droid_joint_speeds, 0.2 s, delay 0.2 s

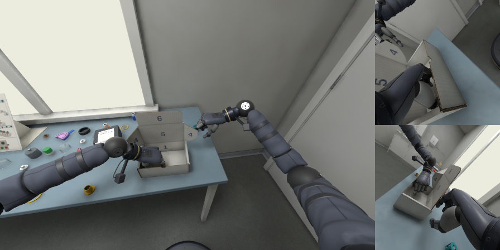R joints 47 35 -31 88 104 -77 -55, 543 -112 136, 3 43 -90, 5 90 44, 20, tips 16 23 124, 15 71 125, 6 44 74, -10 40 66, -22 39 59. L joints 60 51 -75 112 78 -51 -35, 475 108 18, 24 1 -97, -5 100 0, 30, tips 15 -16 125, 15 -77 125, 6 -44 75, -10 -41 66, -21 -40 59. Torso joints 630. Base. Camera 131 -8 551, 76 -8 -65, -10 -99 0

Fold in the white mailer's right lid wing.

[0.19, -0.23, -0.15, 0.00, -0.18, 0.08, 0.26, 0.73, 0.000, 0.000, 0.000, -0.001, 0.011, -0.002, 0.000, 0.000, 0.000, 0.000, 0.000, 0.000, 0.000, 0.000, 0.000, 0.00, -0.01, 0.00, 0.00, -0.01, -0.01, 0.01, 0.62, 0.000, 0.000, 0.000, -0.002, -0.006, 0.000, 0.000, 0.000, 0.000, 0.000, 0.000, 0.000, 0.000, 0.000, 0.000, 0.000, 0.000, 0.000, 0.00]
